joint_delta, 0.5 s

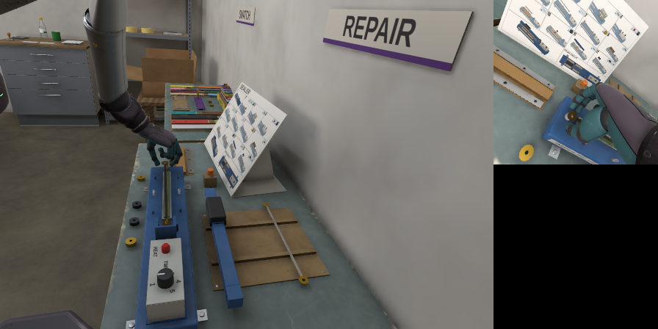R joints 2 72 39 111 41 -53 -43, 478 222 86, 2 6 -100, 100 2 2, 27, tips 15 26 125, 24 68 126, 7 68 126, -10 40 65, -21 40 58. Torso joints 847. Base. Camera 497 -621 511, 25 86 -45, 97 -24 8

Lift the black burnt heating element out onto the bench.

R546429539547651432552501t500500500i500501500m500500500r500500500l500499501 B500500500
